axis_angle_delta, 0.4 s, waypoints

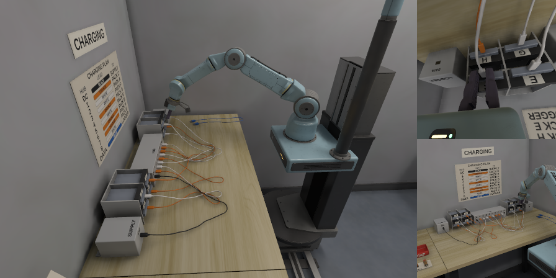R 761 -165 111, 38 0 -92, -1 100 0, 14. Base. Camera 555 1024 707, -1 -84 -54, -100 3 -2

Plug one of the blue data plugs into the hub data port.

position: -0.4 0.2 0.9; rotation: 0.42 0.81 0.40 0.1; gripper: 2.6
base: 0.0 0.0 0.0
